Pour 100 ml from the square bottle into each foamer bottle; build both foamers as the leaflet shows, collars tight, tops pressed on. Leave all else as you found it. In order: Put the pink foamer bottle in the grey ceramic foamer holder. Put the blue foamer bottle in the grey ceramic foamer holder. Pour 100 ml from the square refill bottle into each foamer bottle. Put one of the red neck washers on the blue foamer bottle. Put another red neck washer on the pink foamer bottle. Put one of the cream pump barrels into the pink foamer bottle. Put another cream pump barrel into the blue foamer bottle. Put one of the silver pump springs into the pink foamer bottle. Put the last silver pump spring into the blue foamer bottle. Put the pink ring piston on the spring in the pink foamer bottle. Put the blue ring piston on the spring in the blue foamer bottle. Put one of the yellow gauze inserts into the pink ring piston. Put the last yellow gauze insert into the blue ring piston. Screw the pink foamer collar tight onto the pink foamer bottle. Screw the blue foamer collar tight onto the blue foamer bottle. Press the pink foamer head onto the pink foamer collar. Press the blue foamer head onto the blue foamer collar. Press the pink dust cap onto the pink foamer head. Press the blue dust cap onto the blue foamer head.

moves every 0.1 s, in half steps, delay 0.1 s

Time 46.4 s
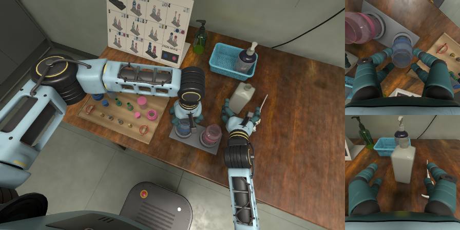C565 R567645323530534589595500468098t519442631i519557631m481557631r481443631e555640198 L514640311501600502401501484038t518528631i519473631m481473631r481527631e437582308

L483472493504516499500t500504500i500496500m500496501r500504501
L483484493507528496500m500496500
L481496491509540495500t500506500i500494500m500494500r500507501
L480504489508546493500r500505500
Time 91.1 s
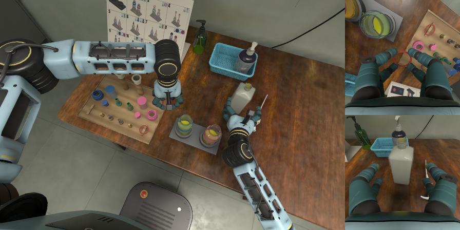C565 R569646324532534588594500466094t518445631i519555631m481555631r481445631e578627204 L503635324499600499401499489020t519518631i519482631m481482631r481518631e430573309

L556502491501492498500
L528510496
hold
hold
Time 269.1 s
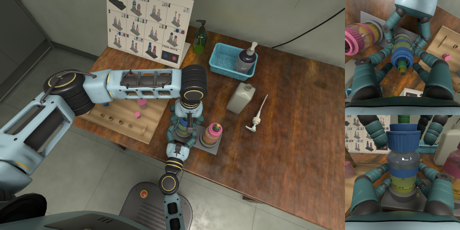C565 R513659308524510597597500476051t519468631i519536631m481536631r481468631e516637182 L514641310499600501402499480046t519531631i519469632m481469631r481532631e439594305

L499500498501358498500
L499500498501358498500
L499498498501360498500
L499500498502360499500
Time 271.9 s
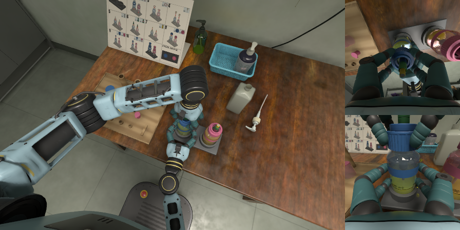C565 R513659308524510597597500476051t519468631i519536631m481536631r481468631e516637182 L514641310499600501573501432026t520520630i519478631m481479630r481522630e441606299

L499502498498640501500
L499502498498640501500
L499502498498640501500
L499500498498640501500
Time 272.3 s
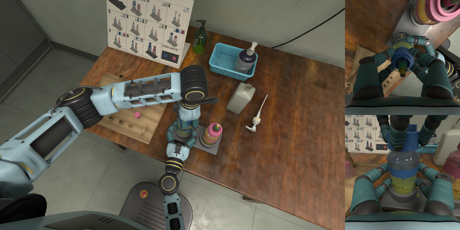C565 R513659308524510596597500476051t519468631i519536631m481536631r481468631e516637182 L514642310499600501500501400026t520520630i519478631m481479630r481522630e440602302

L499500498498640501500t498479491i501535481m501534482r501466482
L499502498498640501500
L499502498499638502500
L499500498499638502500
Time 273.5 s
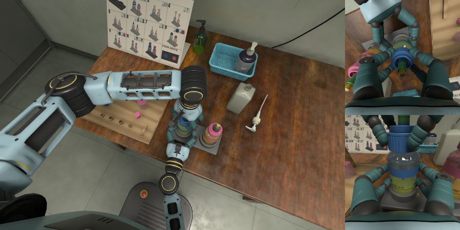C565 R513659308524510597597500476051t519468631i519536631m481536631r481468631e516637182 L514642310499600501434499575026t519521630i519478631m481479630r481522631e439593305

L499500498500510500500t499480492i501534482m501533483r501467483
Lt499486495i501525489m501525489r501475490
Lt499483494i501529486m501528487r501472487
Lt498481493i501532484m501531485r501468485
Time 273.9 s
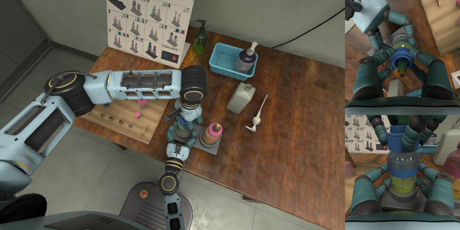C565 R513659308524510596597500476051t519468631i519536631m481536631r481468631e516637182 L514642310500600501441499581027t520521630i519478631m481479630r481522631e438593305

L499500498501504502500t498478491i501535481m501535482r501465482
L499500498501520502500t499484494i502527488m502526488r502473488
L499500498501538502500t499483494i502529487m502528487r502472487
L499500498500550500500t499485495i502525489m502525489r502475489
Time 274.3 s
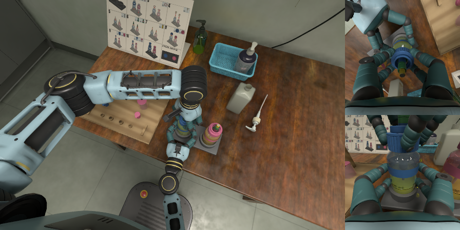C565 R513659308524510596597500476051t519468631i519536631m481536631r481468631e516637182 L514642310499600501446499584027t519521630i519478631m481479630r481522631e439593305

L499500498500554500500i502525489m502525489r502475489
L499500498500556500500i502525489m502525489r502475489
L499500498501556502500i502525489m502525489r502474489
L499500498501556502500i502525489m502525489r502474489
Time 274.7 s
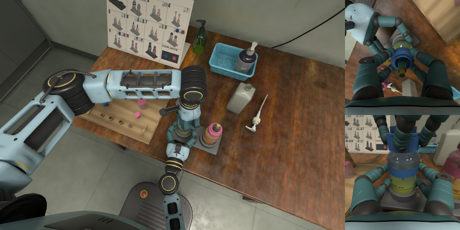C565 R513659308524510596597500476051t519468631i519536631m481536631r481468631e516637182 L514642310500600501475499597027t519521630i519478631m481479630r481523631e438592306

L499500498501556502500i502525489m502525489r502474489
L499500498500556500500i502525489m502525489r502474489
L499500498500556500500i502525489m502525489r502474489
L499500498500556500500i502525489m502525489r502474489
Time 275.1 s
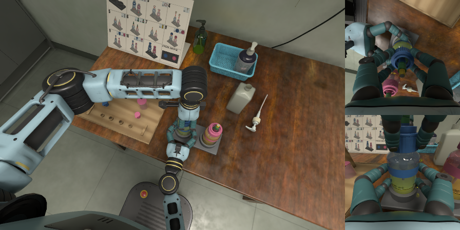C565 R513659308524510596597500476051t519468631i519536631m481536631r481468631e516637182 L514642310499600501509499600027t519521630i519478631m481479630r481523631e438591306

L499500498501556502500i502525489m502525489r502474489
L499500498501556502500i502525489m502525489r502474489e503486503
L499500498501556502500i502525489m502525489r502474489
L499500498500556500500t499483494i502529487m502528487r502471487
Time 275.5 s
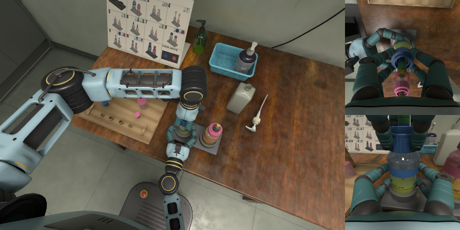C565 R513659308524510596597500476051t519468631i519535631m481536631r481468631e515637182 L514642310499600501541500591027t519521630i519478631m481479630r481523631e438589306

L499500498498556501500t499480492i502532484m502531484r502468484
L499500498500556500500t499478491i502535482m502534482r502465482
L499498498500556500500t498478491i502535481m502533482r502465481
L499498498500558500500i502535481m502532483r502465482
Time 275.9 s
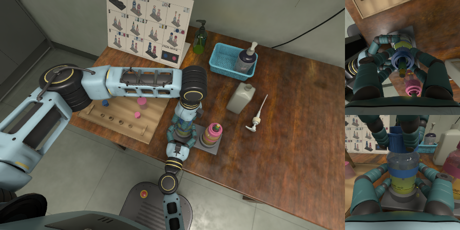C565 R514659309526510596597500474051t519467631i519535631m481535631r481467631e515637182 L514642310499600501567500574026t521521630i519478631m481480630r481522630e438588307

R499498498500498500500 L499498498500484500500i502535481m502532483r502465482
Ri500460485m500460486r500539484 Li502535481m502532483r502465482
R499500498 Li502535481m502532483r502465482
Li502535481m502533483r502466482
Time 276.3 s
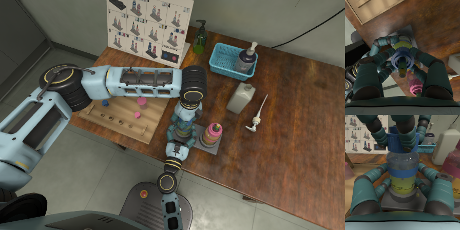C565 R513659309526510596596500473051t519467631i519535631m481535631r481467631e515637182 L514642310499600500565500576026t520521630i519478631m481480630r481521630e438589306

Li502535481m502533482r502466482
Li502535481m502533482r502466482
Li502535481m502533482r502466482
Li502535481m502533482r503466482
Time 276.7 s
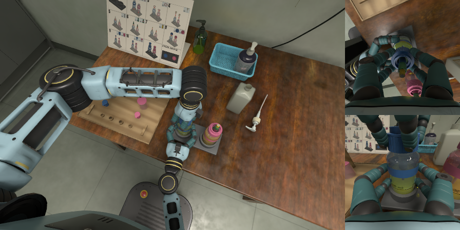C565 R513659309525510596597500475051t519467631i519535631m481535631r481467631e515637182 L514642310499600501565500576026t520521630i519478631m481480630r481521630e438589306

Li503535481m503533482r503466482
Li503535481m503533482r503466482
Rt500522495i500468491m500468491r500530491 Lt499483494i502527488m502526488r502473488
Rt500508499i500489499m500489499r500511499 Lt499494498i501510497m501509497r501490497
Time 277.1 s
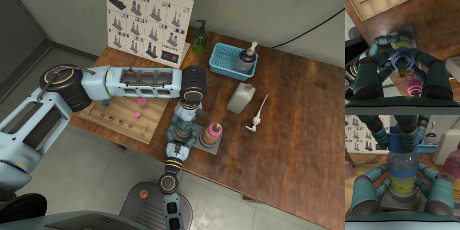C565 R513659309525510596597500475051t519467631i519535631m481535631r481467631e515637182 L514642310499600501565500576026t520521630i519478631m481480630r481521630e438589306

Rt500499500i500501500m500501500r500499500 Lt500501500i500499500m500499500r500501500
Rt500497500i500503500m500503500r500497500 Lt500503500i500497500m500497500r500503500
Rt500495500i500505500m500505500r500495500 Lt500505500i500496500m500495500r500505500
Rt500484500i500515500m500515500r500484500 Lt499508500i500492500m500491500r500508500
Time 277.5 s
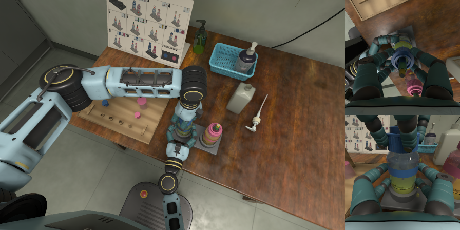C565 R514659309525510596597500475057t519464631i519538631m481538631r481464631e515637182 L514642310499600501565500576032t521524630i519475631m481477630r481524631e438589306

Ri500512500m500512500 Lt499508501i500492500m500491501r500508500
Rt500491500i500508500m500507500r500490500 Lt498505501i500495500m500495501r500505500
Lt499501500i500499500r500502500
Rt500501500 L499500498t499499500
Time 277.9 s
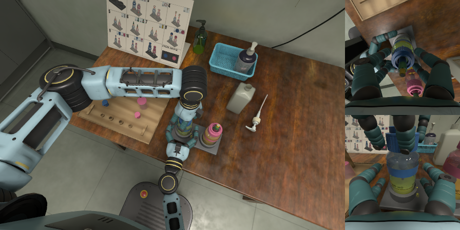C565 R514659309525510596597500475083t519450631i519549632m481549631r481451632e515637182 L514642310499600501565500576047t519532631i519468631m481469631r481532631e438589306

L499496498
L499474498
L498450499500498500500
Ri500500499r500500499 L488438502500488500500r500500501
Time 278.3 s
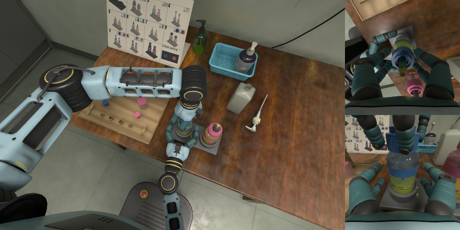C565 R514659309525510596597500475082t519451631i519550632m481549631r481451632e515637182 L514640310499600501564500576045t518531631i519469631m481469631r481532631e438588307

L472444504500472500500i500501500m500501500
L447476512500446500500t500499500r500499500
L426508518500422500500
L408536522498404501500t500496499i500506499m500507499r500493499e411522502
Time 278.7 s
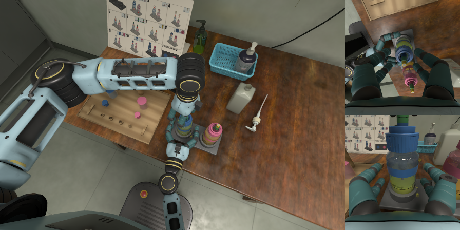C565 R514659309525510596597500475082t519451631i519549631m481549631r481451631e515637182 L509632311500600501548499588044t518530631i519469631m481469631r481531631e431586308

R498498494 L403546523498398501500t500499500i500501500m500501500r500499500e405520497
R492496475 L401548524500396500500t500496499i500506499m500507499r500494499
R488494453 L400550522501394502500t500500501i500501500m500501500r500499500
R483492432 L400548522500394500500i500499500m500499500r500500501
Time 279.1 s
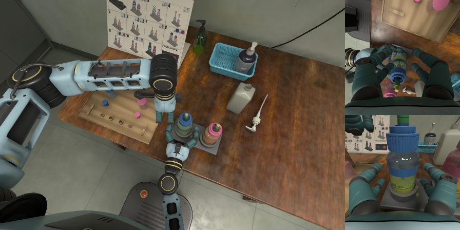C565 R513659307525510596597500475082t519451631i519549631m481549631r481451631e515637179 L492640316500600500490500600037t518527630i519473630m481474631r481527630e414590307

R482490422 L400548522498394501500t500500501i500499501r500501501
R490486419 L401548524498394501500i500499501
R505484419 L403550523499396502500t500498499i500501500m500501500r500498499
R529478424 L410554521501404502500t500499500i500501500m500501500r500499500
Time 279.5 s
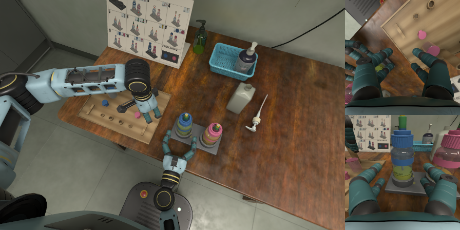C565 R510657294525511596597500475082t519451631i519549631m481549631r481451631e519633168 L475648320500600500433501574038t518527631i519473631m481472631r481528631e399593301

R550474430 L424558517501416502500
R564470437 L449560511500444500500t500501500
R572470441 L473556506500472500500
R576472441502496499500 L492538500
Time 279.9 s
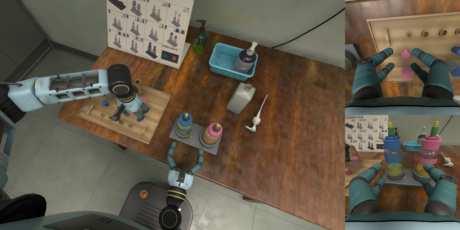C565 R518653282525511596597500475082t519451631i519549631m481549631r481451631e526627157 L463659323500600499407500537037t518527631i519473631m481473631r481527631e391596297

R579476443504488499500 L498518499
R581478444504482499500 L501504498
R582478448506480498500
R583478450506478500500
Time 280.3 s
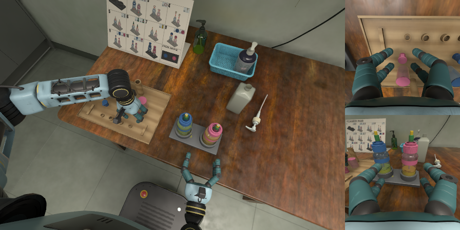C565 R532649273517510598598500483082t519451631i519549631m481549631r481451631e545618148 L462662323500600500407500536037t518527631i519473631m481473631r481527631e391597296

R582480452506478500500
R571482458504480499500
R555484469504484499500
R532490482
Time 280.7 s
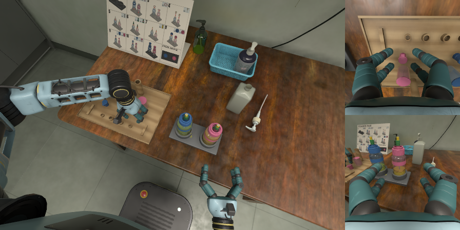C565 R544646265504508600600500496082t519451631i519549631m481549631r481451631e570604148 L462662323500600500407500536037t518527631i519473631m481473631r481527631e391597296

R516494491
hold
hold
hold
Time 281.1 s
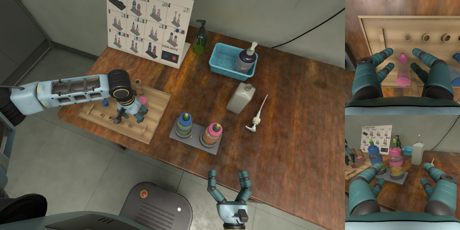C565 R547645263501507600600500499082t519451631i519549631m481549631r481451631e573601149 L462662323500600500407500536037t518527631i519473631m481473631r481527631e391597296

L499512498t500499500i500501500m500501500r500498500
L499524498r500499500
L498534499t500496499i500506499m500506499r500493498
L498534499t501500500i500501500m500500501r500499500
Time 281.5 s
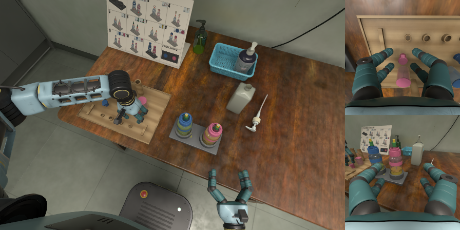C565 R547645263502507600600500498082t519451631i519549631m481549631r481451631e573601149 L462665323500600500407500536036t518527631i519474631m481474631r481526631e392598296

L498534499502498499500t500496499i500506499m500506499r500494499
L499530498t500500501i500498501m500499501r500502501
L499520498m500499500
hold
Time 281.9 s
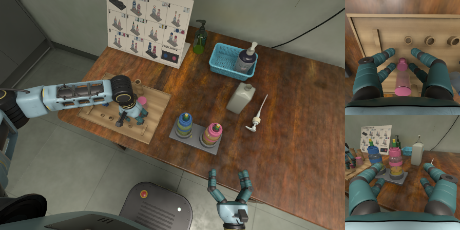C565 R547645263502507600600500498082t519451631i519549631m481549631r481451631e573601149 L462671323500600500407500536031t519524631i519477631m481477631r481522631e392600296

hold
Lt500494500i500506500m500505500r500495500
Li500506500m500505500
Lt500494500i500506500r500495500
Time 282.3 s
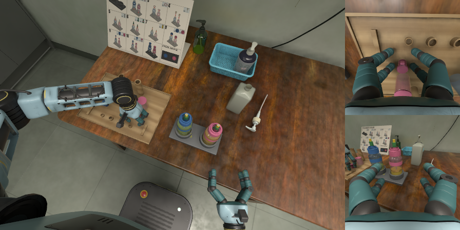C565 R547645263502506600600500498082t519451631i519549631m481549631r481451631e573601149 L462671323500600500407500535028t519522631i519477631m481477631r481522631e392600296

L500500500t500494500i500506500m500505500r500495500
Lm500505500r500495500
Lt500498500i500502500m500501500r500499500
L499496498t500496498i500507497m500506498r500493497
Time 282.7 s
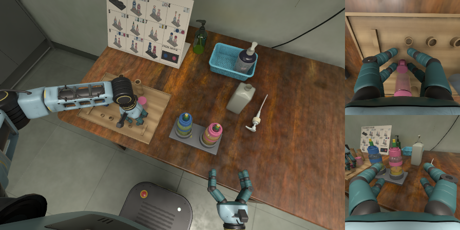C565 R547645263502506600600500498082t519451631i519549631m481549631r481451631e573601149 L462671323500600500406500535015t519515631i519484631m481482631r481517631e392600296

L499474498t500500499i500501500m500503500r500497500e497484505
L501448498m500504500r500497500
L509418495t500502501i500498501
L525402492m500504500
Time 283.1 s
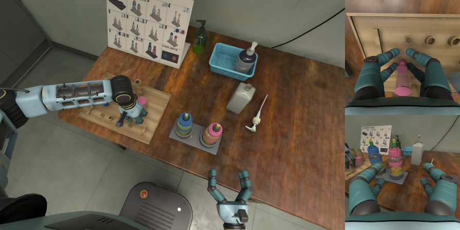C565 R547645264502506600600500498082t519451631i519549631m481549631r481451631e573601149 L462666323500600500407500535013t519515630i519486631m481483632r481517632e391597296

L554402486m500505499r500496499
L582410479
L603420475r500495499
L611426473m500505498r500495498
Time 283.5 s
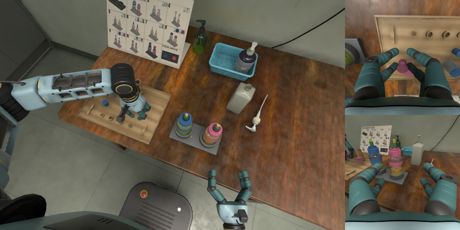C565 R547645263502506600600500498082t519451631i519549631m481549631r481451631e573601149 L472650321500600501406500535014t519516631i519485631m481483632r481517632e400594302

L613428472r500494498
L613428472m500506498
L611428473r500494498e611472523
L610430471r500493498
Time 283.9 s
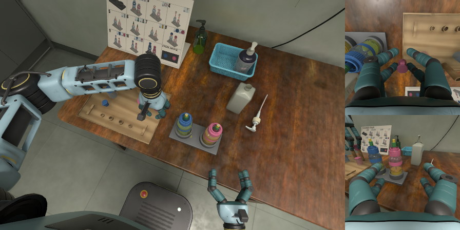C565 R547645263502506600600500498082t519451631i519549631m481549631r481451631e573601149 L491638316500600500406500535014t519516631i519485631m481483632r481517632e419592307

L610430471
R498498499 L610428471m500507498e613450499
L611428473e610436492
L611428473r500492497
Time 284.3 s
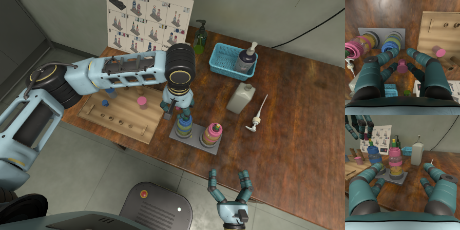C565 R547645263502506600600500498082t519451631i519549631m481549631r481451631e573601149 L510626312499600500406499535014t519516631i519485631m481483632r481517632e438584307

L611428473m500508497
L609434473
L603454475r500492497
L593480476501502498500
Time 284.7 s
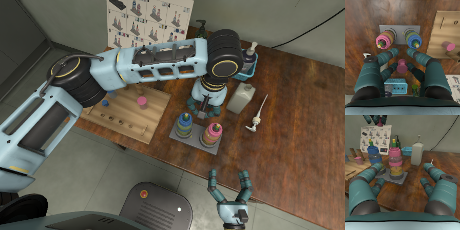C565 R547645263502506600600500498082t519451631i519549631m481549631r481451631e573601149 L530614308499600500406499535014t519516631i519485631m481484632r481516631e458575301

L570518483r500491497
L543550489m500509497
L518564497
L504560499
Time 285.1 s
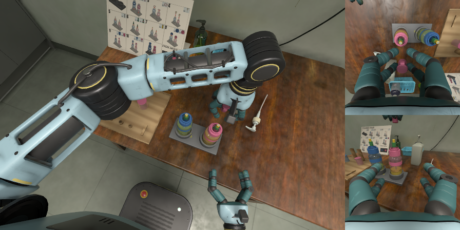C565 R548645263502506600600500498082t519451631i519549631m481549631r481451631e573602149 L542618305499600500407499536014t519516631i519485631m481484631r481516631e467576295

L498538501r500490497
Lm500510497
Lm500510496
hold
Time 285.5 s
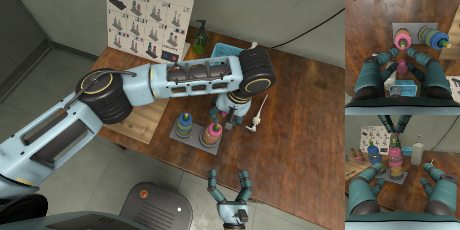C565 R547645263502506600600500498082t519451631i519549631m481549631r481451631e573601149 L542624305500600500407500536014t519516631i519485631m481484632r481516631e467578295

Lr500490496
Lm500511496r500489496
L498500499
hold
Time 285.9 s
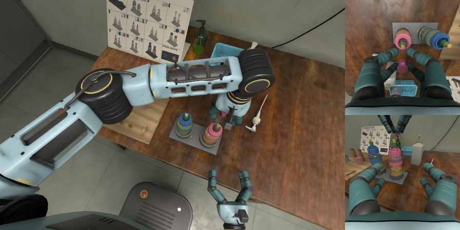C565 R547645263502506600600500498082t519451631i519549631m481549631r481451631e573601149 L542624305500600500407500536014t519516631i519485631m481484631r481516631e467579295

hold
hold
Lr500488496
L496498499m500512496
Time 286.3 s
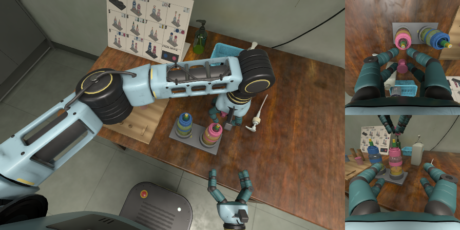C565 R547645263502506600600500498082t519451631i519549631m481549631r481451631e573601149 L542624305500600500407500536014t519516631i519485631m481484631r481516631e467579295

L494498500
Lr500488495
hold
L498498499r500487495
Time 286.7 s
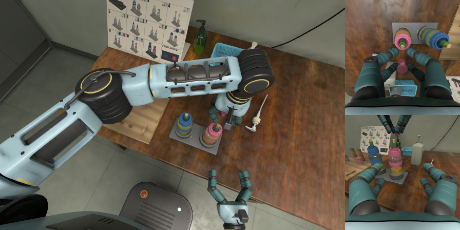C565 R547645263502506600600500498082t519451631i519549631m481549631r481451631e573601149 L542624305500600500407500536014t519516631i519485631m481484631r481516631e466579295

Lm500513496
hold
L496500495m500513495
L495502489502500499500
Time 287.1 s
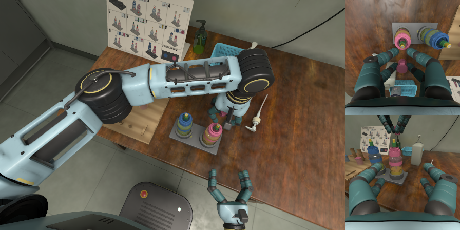C565 R547645263502506600600500498082t519451631i519549631m481549631r481451631e573601149 L542624305500600500407500536014t519516631i519485631m481484632r481516631e466579295

L492502486m500514495
L492502486504500499500r500487495
L492502486e494496506
L492502486504500499500
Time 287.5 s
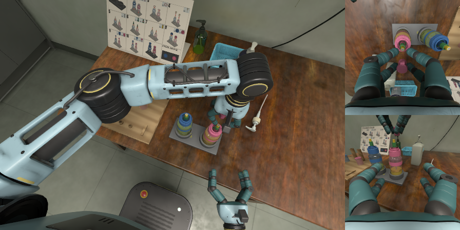C565 R547645263502506600600500498082t519451631i519549631m481549631r481451631e573601149 L541625303500600502407500536014t519516631i519485631m481484631r481516631e465579296

L492502486m500514494
L492502486501500498500r500486495
L492504486501500498500m500515494
L492502486
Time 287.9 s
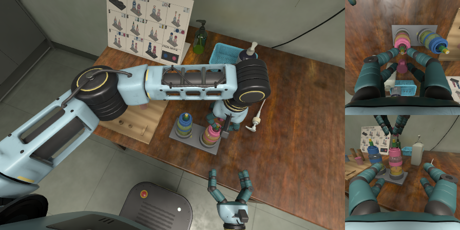C565 R547645263502506600600500498082t519451631i519549631m481549631r481451631e573602149 L540625301501600503407500536014t519516631i519485631m481484631r481516631e463579298

L492502486504500499500
L493502483
L493502485504500499500
L493502485r500485494
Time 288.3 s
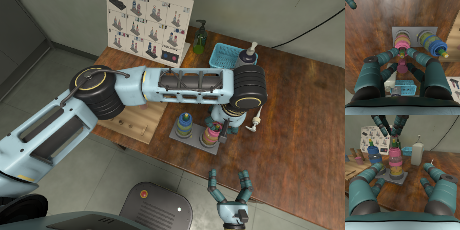C565 R547645263502506600600500498082t519451631i519549631m481549631r481451631e573602149 L539626299502600505407500536014t519516631i519485631m481484631r481516631e462580298

L492504486501500498500m500515494
L492506486503500497500
L493508490505500496500
L493510492508500498500
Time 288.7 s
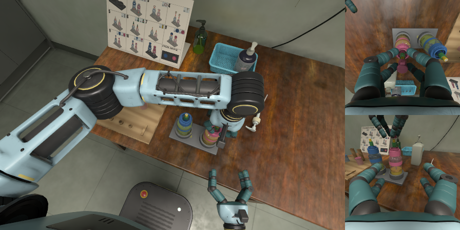C565 R547645263502506600600500498082t519451631i519549631m481549631r481451631e573602149 L538627296503600507407501536014t519516631i519485631m481484631r481516631e460581299

L496510495508500498500r500484494
L496510495508500498500m500516494
L497510497508500498500
L497510497507500496500
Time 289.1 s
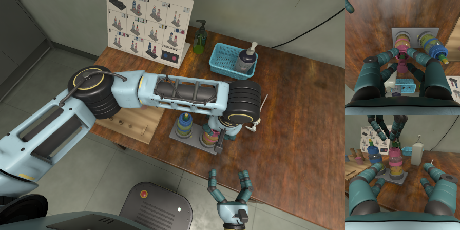C565 R547645263502506600600500498082t519451631i519549631m481549631r481451631e573602149 L538629296505599511407500536014t519516631i519485631m481484631r481516631e460582299

L498508499505500496500
hold
L499502502r500483494
L499500502495500504500
